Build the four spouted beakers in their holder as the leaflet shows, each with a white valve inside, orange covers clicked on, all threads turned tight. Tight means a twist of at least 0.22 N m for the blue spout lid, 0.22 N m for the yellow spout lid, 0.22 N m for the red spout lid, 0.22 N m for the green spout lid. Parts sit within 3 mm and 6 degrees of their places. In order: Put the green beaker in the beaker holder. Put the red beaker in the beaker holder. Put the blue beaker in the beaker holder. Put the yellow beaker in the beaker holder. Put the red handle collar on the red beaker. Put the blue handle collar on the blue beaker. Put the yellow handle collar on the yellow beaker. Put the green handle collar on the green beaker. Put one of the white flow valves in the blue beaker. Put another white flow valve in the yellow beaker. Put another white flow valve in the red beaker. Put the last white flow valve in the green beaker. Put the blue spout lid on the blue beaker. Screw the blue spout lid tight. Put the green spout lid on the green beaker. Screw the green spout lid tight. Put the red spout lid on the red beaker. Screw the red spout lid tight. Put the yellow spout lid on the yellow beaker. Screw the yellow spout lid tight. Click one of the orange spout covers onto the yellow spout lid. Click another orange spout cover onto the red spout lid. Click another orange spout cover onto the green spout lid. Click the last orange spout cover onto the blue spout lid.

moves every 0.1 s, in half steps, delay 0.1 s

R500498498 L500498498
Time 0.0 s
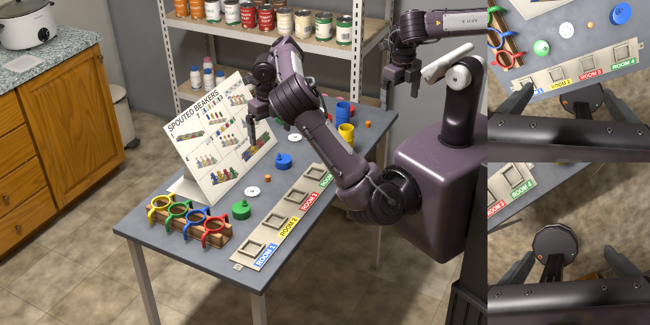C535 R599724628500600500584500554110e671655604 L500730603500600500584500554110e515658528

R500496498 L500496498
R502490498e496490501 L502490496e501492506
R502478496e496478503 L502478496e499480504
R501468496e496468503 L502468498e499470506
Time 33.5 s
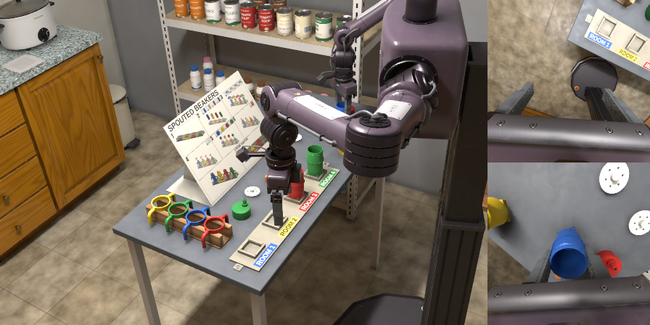C535 R570778711501600500462500592051e626661702 L505725516500600500523500597110e543643456

R497454496
R478438479500492500500
R455434460500482500500
R431448441502472500500
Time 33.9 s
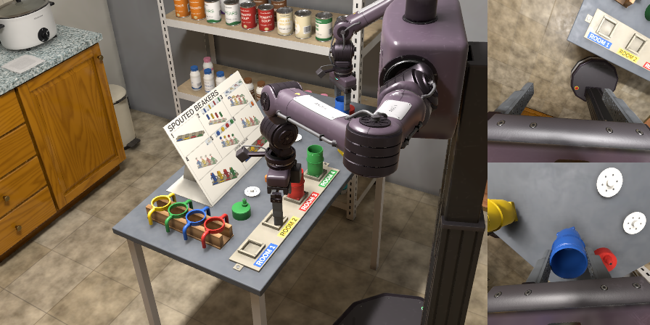C535 R566768709500600500458500591051e629661701 L505725516500600500523500597110e543643456

R414470429500462500500
R409482424500456500500
R409486426500454500500
R413488426500452500500
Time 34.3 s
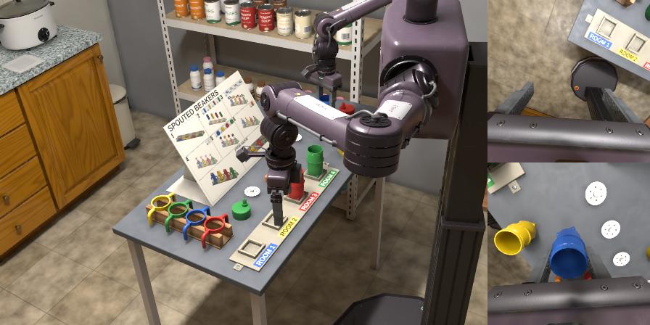C535 R550762695500600500437500577051e615661705 L505725516500600500523500597110e543643456

R413488424500450502500e385490504
R413486424500448502500
R411486426500448500500
R411488426500448500500
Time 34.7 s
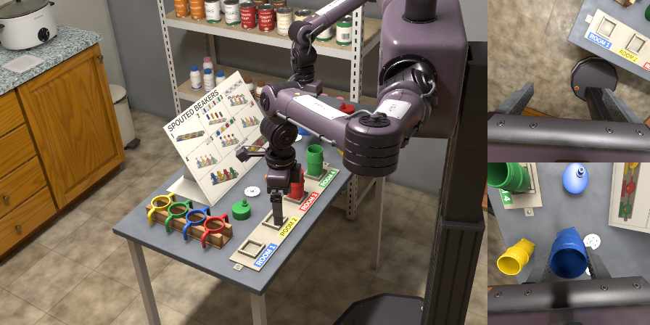C535 R527759677500600500410500544051e585659705 L505725516500600500523500597110e543643456

R411486426500448502500e392488464
R413486426500452502500
R413486426500454500500
R414490427500458500500
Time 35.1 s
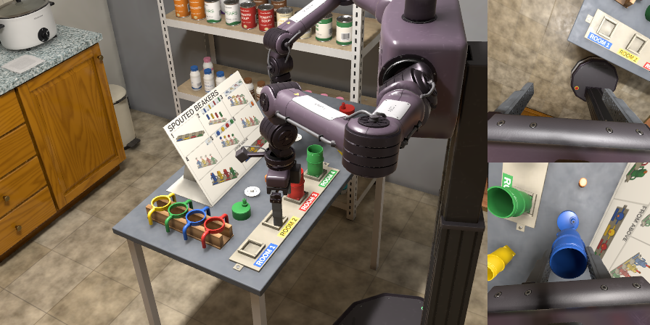C535 R507757661500600500400500507051e561657695 L505725516500600500523500597110e543643456

R418494431500466502500
R438502448500476502500
R462510469500484502500
R486508486
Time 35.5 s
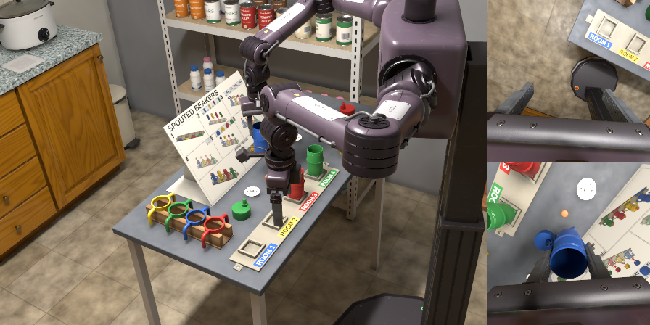C535 R491757648500600501401500483051e547658684 L504725516500600500523500597110e544643455

R500502498500498500500
hold
hold
R502498502
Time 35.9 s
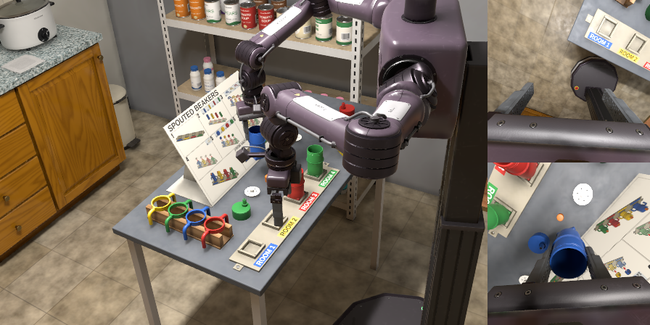C535 R490758647500600500402500481051e547658683 L505725516500600500523500597110e544643455

hold
R502498502
R501498504
R503498504
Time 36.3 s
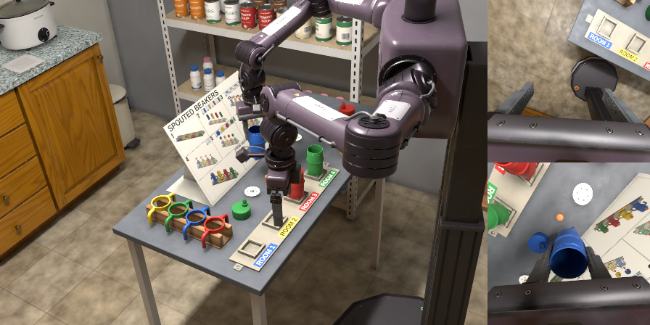C535 R489758647500600501402500481051e547658683 L505725516500600500523500597110e544643455

hold
hold
hold
B499501503
B498504513
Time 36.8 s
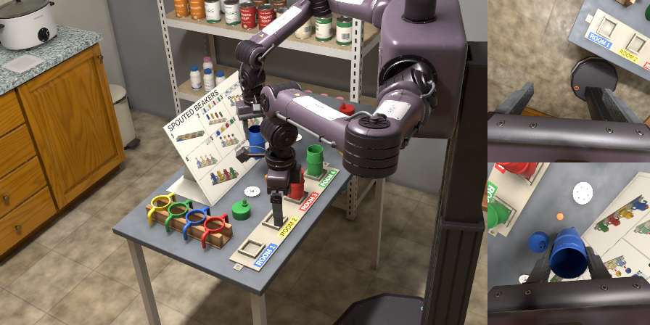C535 R489758647500600501402500481051e547658683 L505725516500600500523500597110e544643455

B495509528
B492513542
B490517553
B488520562
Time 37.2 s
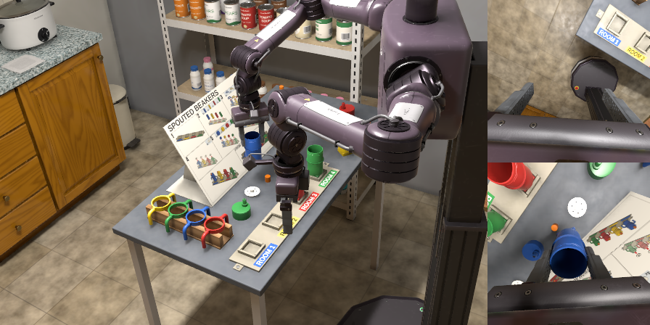C535 R484758632500600500404500472051e536658670 L512725503500600500513500599110e560643443

B487521568
B486522572
B486522572
B486521568
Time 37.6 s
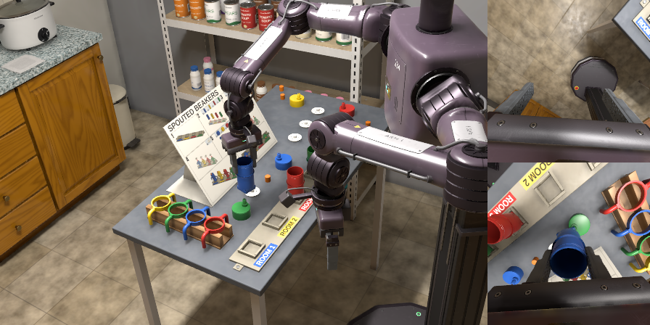C535 R479758598500600501411500454051e524658649 L530725476500600500495500600110e585643429

B488518562
B490516554
B492513542
B494509528
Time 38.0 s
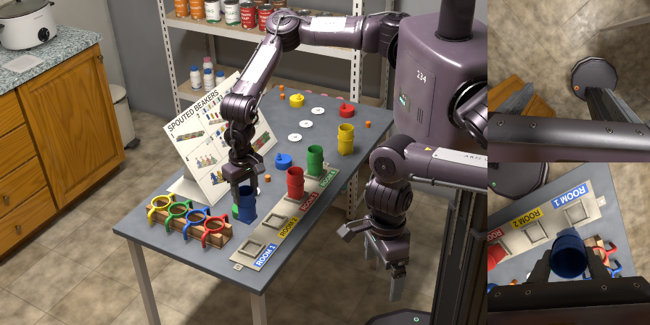C535 R481757561500600501422500437051e514658619 L556725453500600500474500597110e621643418

B497504515
R499500506498500500500
hold
hold
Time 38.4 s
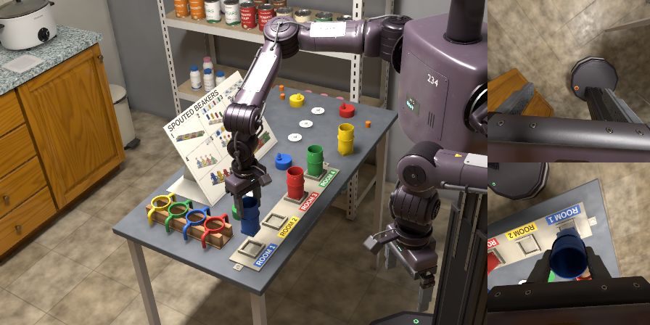C535 R482758555500600500425500434051e513659616 L562725449500600500470500595110e625643417

hold
hold
R504496501
hold
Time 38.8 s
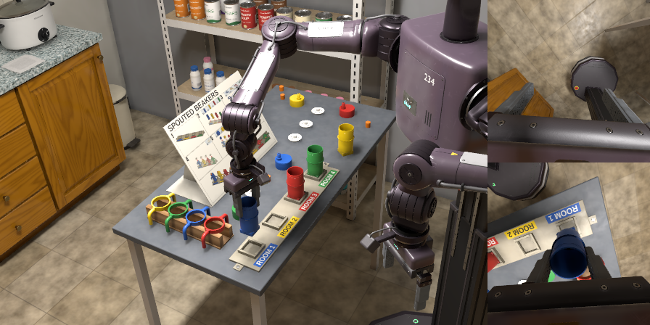C535 R482758555500600500425500434051e513658616 L561725450500600500470500595110e626643417

R501500504
hold
hold
R502518502
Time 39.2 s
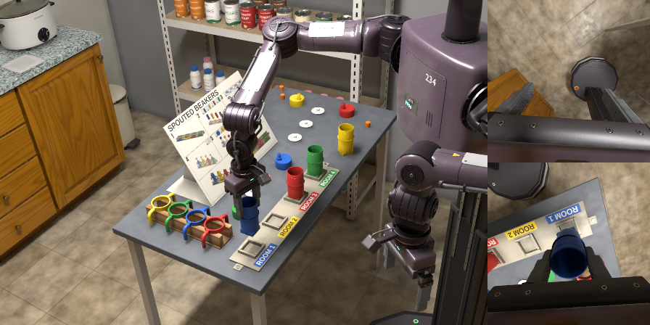C535 R482758555500600500425500434051e513658616 L561725450500600500470500595110e626643417

R502538500
R502552500
R502558502
R500550502
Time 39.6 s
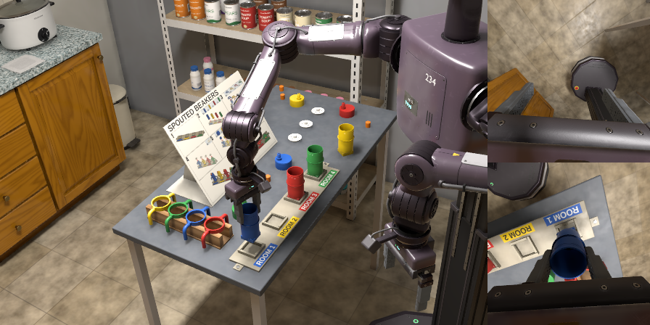C535 R482767555500600500425500434051e513664613 L561725449500600500470500595110e626643417

R500538502
R502528502
R504520502
R502508502
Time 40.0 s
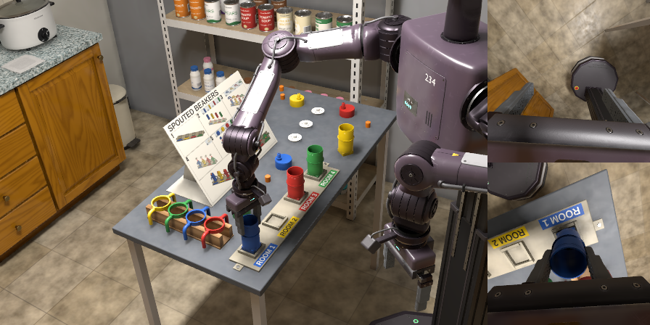C535 R481776555500600500425500434051e513668611 L561725449500600500470500595110e626643417

R502502502
hold
hold
R502500502500500500515
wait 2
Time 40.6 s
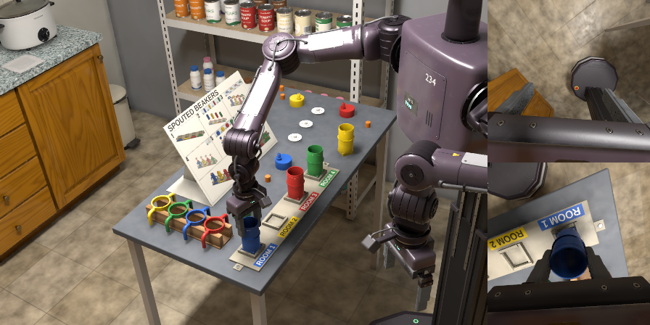C535 R481776555500600500425500434051e513668611 L561725449500600500470500595110e626643417

hold
hold
hold
R504498502
hold
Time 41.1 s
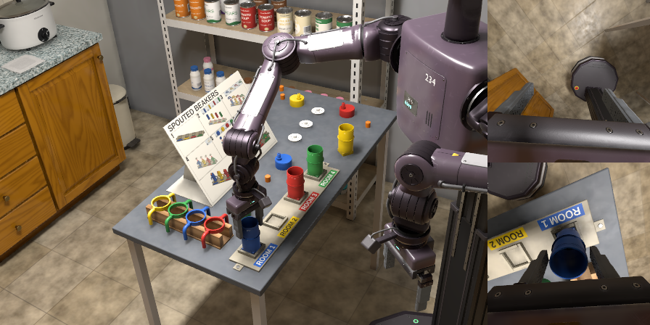C535 R481776555500600500425500434066e513668611 L561725449500600500470500595110e626643417

hold
hold
R500478502
R502452502500500500514
R503422506e500460518
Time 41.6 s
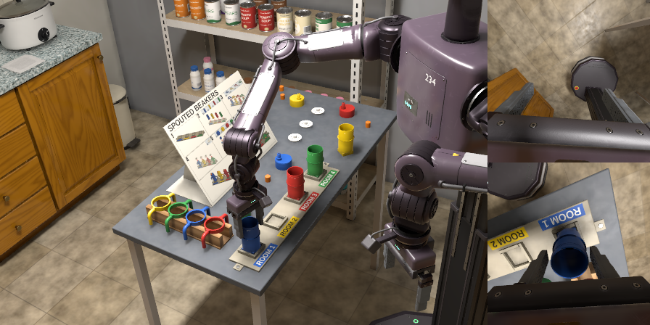C535 R481773555500600500425500434066e513666612 L561725449500600500470500595110e626643417

R508406515e501448526
R524424549500506500500
R544456586500510500500
R553484607500514498500
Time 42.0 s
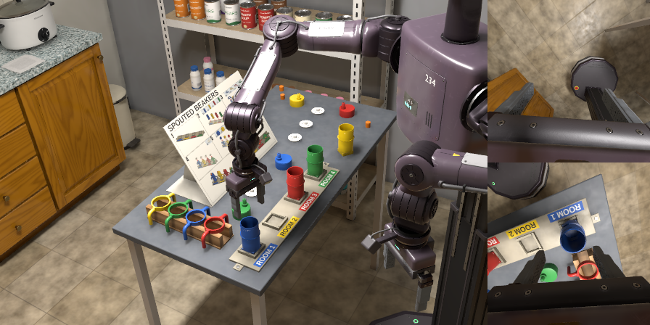C535 R484758560499600500424500435080e514658621 L561725449500600500470500595110e626643417

R554498612498516498500
R555504610500516500500
R555506608500518500500
R555506606500520500500
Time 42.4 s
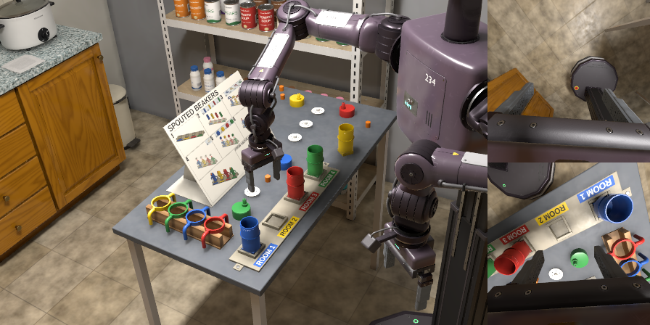C535 R497756586500600500416500446080e531658649 L561725450500600500470500595110e626643417

R555506606500520498500
R555504608500520498500
R555504608500520500500
R555506608502520500500
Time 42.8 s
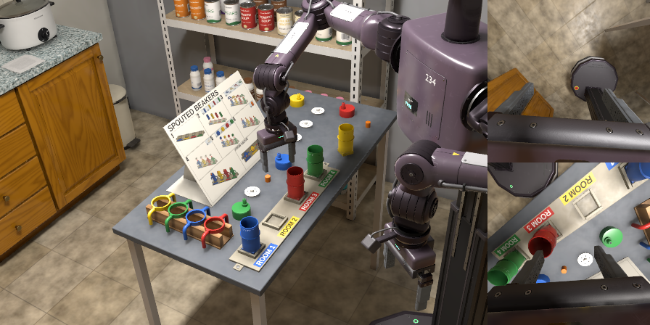C535 R508757610500600499409500459080e553660666 L561725450500600500470500595110e626643417

R557506606502522500500
R559506604500522500500
R564506603500522500500e619510517
R568504597500520500500e618512507
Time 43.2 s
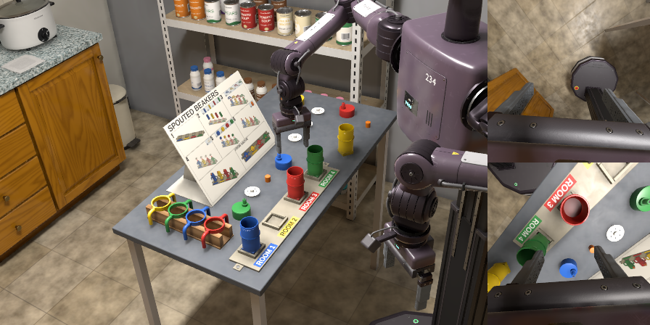C535 R519759630500600500404500473080e573661672 L561725450500600500470500595110e625643417

R573504594500520500500e613506496
R581506591502520500500e608494487
R586506583502520500500e605488481
R593506574500518500500e599488470
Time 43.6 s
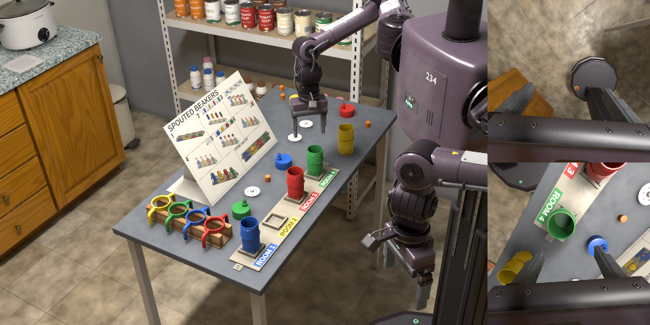C535 R537760654500600500401500490080e606661670 L561725450500600500470500595110e625643417

R596506567500516500500
R597508561500514500500e570452469
R594512556500514500500e541434475
R571516541502510500500e514442486
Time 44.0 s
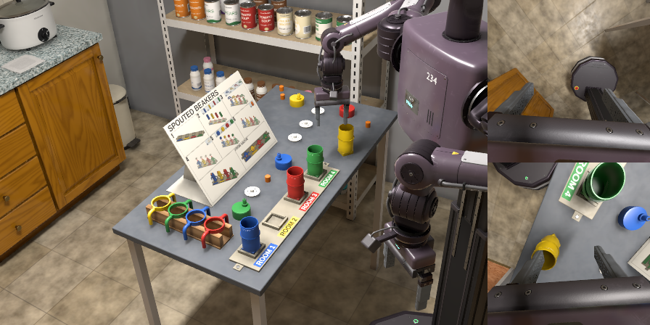C535 R558762668500600499400500502080e622651664 L562725450500600500470500595110e625643417

R543518526502506500500e499462496
R521512513e496482499
hold
hold
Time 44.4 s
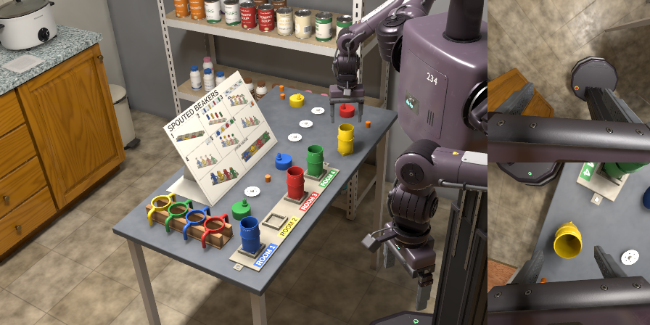C535 R567765673500600500400500506080e621646663 L561725450500600500470500595110e625643417

hold
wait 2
R502500498
hold
hold
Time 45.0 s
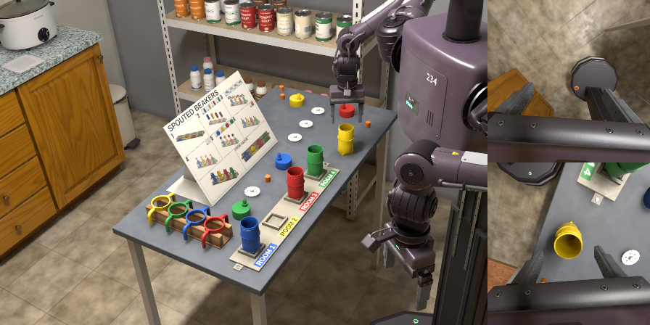C535 R566765673500600500400500506080e621646663 L561725450500600500470500595110e625643417

hold
R502514496e483496508
R503530494e470492514
R504544499e453492520
R502550500e455502521
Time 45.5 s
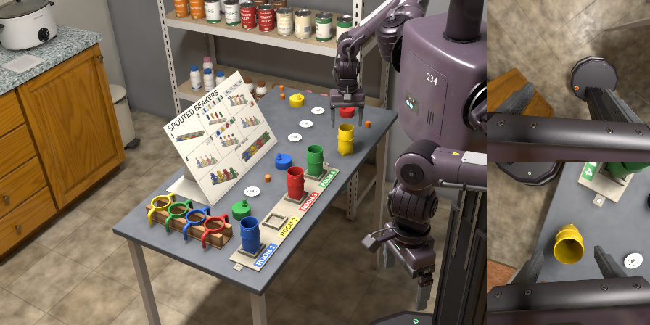C535 R567771672500600500400500506080e615645666 L561725450500600500470500595110e625643417

R502540500e470512514
R502526500
R504512499
hold
